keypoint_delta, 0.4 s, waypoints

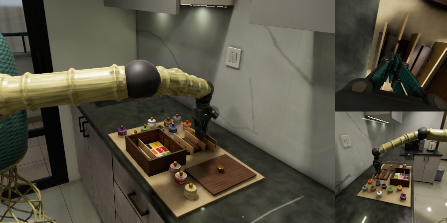R 175 598 1126, 1 100 1, -85 1 -52, 3. Base. Camera 656, 1 39 92, 100 -3 0

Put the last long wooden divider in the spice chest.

R495441497496499497504499502 B500500500
